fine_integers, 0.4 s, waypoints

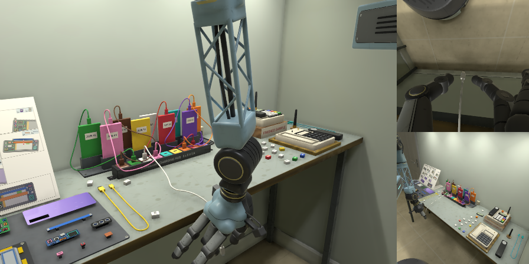R 227 463 738, 27 3 -96, -48 87 -11, 40, tips 0 -33 176, 30 124 157, 0 30 178, -30 126 155. Base. Camera -398 589 1231, 95 -9 -29, -9 -100 0
22738,46326,73755,-7298,27783,-622,3997,0,-3285,17592,3034,12426,15684,0,3042,17788,-3034,12621,15532,0,0,0

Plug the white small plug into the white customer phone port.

23603,46885,73504,-7170,27959,-956,4011,0,-3209,17621,3034,12451,15662,0,3051,17782,-3034,12574,15581,-1,3,2
